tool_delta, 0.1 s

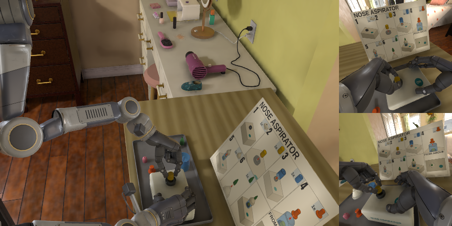R 19 773 560, 6 57 82, 98 -19 6, 70, tips 14 4 124, 21 90 125, 4 89 125, -13 91 121, -26 92 108. L 12 753 622, 9 88 -47, -98 0 -20, 6, tips 15 -32 124, 16 -61 125, 7 -45 62, -10 -42 56, -22 -42 51. Base. Camera 861, 1 64 77, 100 -1 0

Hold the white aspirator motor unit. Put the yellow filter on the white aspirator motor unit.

R497498503501501502501t500500500i500500500m500500500r499500500l492501499 L498499504500500500494t501488497i502511496m500500500r500500501l500500500 B500500500
